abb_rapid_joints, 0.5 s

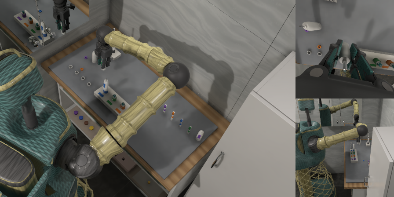R joints 111 21 69 104 106 72 -79, 684 69 147, 1 1 -100, -40 -91 -1, 24. Torso joints 575. Base. Camera -406 -568 1688, 54 17 -82, 47 -88 13
MoveAbsJ [111.2,20.8,68.5,103.8,106.1,72.1,-79.3], vmax, fine, tool0;
g_MoveTo 24.2;
Set_torso [574.9];
Set_base [0.0,0.0,0.0];

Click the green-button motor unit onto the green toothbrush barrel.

MoveAbsJ [117.4,33.9,68.7,116.9,107.6,75.5,-84.7], vmax, fine, tool0;
g_MoveTo 0.1;
